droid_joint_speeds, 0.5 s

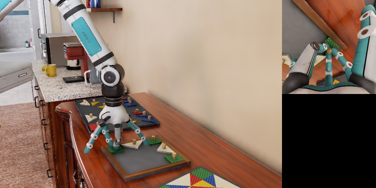R joints -3 45 105 0 30 -117, 574 25 31, 0 0 -100, -49 87 0, 10, tips 0 -14 147, 104 -34 137, 8 10 147, -8 10 147, -104 -34 136. Torso joints 883. Camera 875 -911 499, -21 94 -28, 98 21 -1

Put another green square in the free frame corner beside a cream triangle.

[0.00, 0.01, -0.01, 0.00, 0.00, 0.02, 0.90, 0.000, -0.015, 0.005, 0.000, 0.000, 0.000, 0.008, 0.012, 0.005, -0.006, 0.009, 0.002, 0.000, 0.000, 0.000, 0.000]
